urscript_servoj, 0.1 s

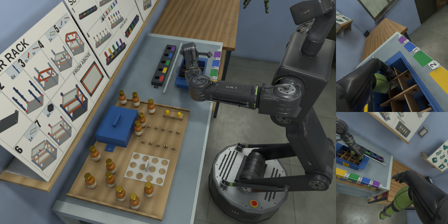R joints 46 100 0 124 104 -92 33, 314 -374 1167, 0 0 -100, 100 0 0, 96, tips 15 -12 123, 21 106 124, 4 106 125, -13 107 122, -28 104 102. L joints 79 8 -86 68 92 -49 -21, 530 -117 880, 1 -5 -100, -25 97 -6, 1, tips 15 -37 124, 24 -53 126, 7 -53 126, -10 -43 56, -22 -42 51. Torso joints 387. Base. Camera 112 956 1778, 32 -58 -75, -88 -48 0
servoj([0.8082, 1.7500, -0.0029, 2.1667, 1.8070, -1.6036, 0.5846]) # right
rq_move(0) # right
set_thumb([0.015, -0.012, 0.123]) # right
set_index([0.021, 0.106, 0.124]) # right
set_middle([0.004, 0.106, 0.125]) # right
set_ring([-0.013, 0.107, 0.122]) # right
set_little([-0.028, 0.104, 0.102]) # right
servoj([1.3743, 0.1384, -1.5054, 1.1856, 1.6106, -0.8616, -0.3636]) # left
rq_move(253) # left
set_thumb([0.015, -0.037, 0.124]) # left
set_index([0.024, -0.053, 0.126]) # left
set_middle([0.007, -0.053, 0.126]) # left
set_ring([-0.010, -0.043, 0.056]) # left
set_little([-0.022, -0.042, 0.051]) # left
set_torso([0.387])
set_base([0.000, 0.000, 0.0000])

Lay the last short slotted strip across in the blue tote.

rq_move(222) # left
set_thumb([0.015, -0.031, 0.124]) # left
set_index([0.025, -0.063, 0.126]) # left
set_middle([0.007, -0.062, 0.125]) # left
set_ring([-0.010, -0.042, 0.058]) # left
set_little([-0.022, -0.041, 0.052]) # left
